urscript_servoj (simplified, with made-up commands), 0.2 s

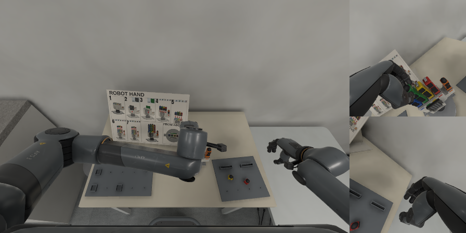R joints -36 59 -1 122 31 -39 29, 391 -424 177, -1 0 -100, 100 -1 -1, 33, tips 17 22 124, 26 71 125, 6 72 124, -13 40 67. L joints 49 29 -84 120 12 -95 97, 421 -63 254, 1 1 -100, -100 2 -1, 17, tips 17 -31 123, 25 -64 124, 6 -64 123, -14 -42 56. Torso joints 853. Base. Head 0 53. Camera 124 0 800, 61 0 -79, 0 -100 0
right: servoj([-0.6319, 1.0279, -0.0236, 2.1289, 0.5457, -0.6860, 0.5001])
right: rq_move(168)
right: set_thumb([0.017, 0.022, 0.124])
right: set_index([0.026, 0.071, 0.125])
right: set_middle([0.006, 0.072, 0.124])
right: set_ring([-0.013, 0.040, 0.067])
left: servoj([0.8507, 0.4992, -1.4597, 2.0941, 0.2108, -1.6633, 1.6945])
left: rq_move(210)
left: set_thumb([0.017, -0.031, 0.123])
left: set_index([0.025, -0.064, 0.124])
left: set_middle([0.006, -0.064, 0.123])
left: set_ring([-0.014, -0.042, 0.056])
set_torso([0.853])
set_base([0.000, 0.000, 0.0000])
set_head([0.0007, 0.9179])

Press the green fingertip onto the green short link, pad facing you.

right: servoj([-0.6282, 1.0291, -0.0254, 2.1268, 0.5474, -0.6873, 0.5002])
right: rq_move(167)
right: set_index([0.025, 0.071, 0.125])
right: set_middle([0.006, 0.071, 0.124])
left: servoj([0.8453, 0.4991, -1.4669, 2.0818, 0.2056, -1.6514, 1.6963])
left: rq_move(250)
left: set_thumb([0.020, -0.055, 0.114])
left: set_index([0.024, -0.052, 0.120])
left: set_middle([0.006, -0.053, 0.119])
left: set_ring([-0.014, -0.043, 0.056])
set_base([0.000, 0.000, 0.0004])
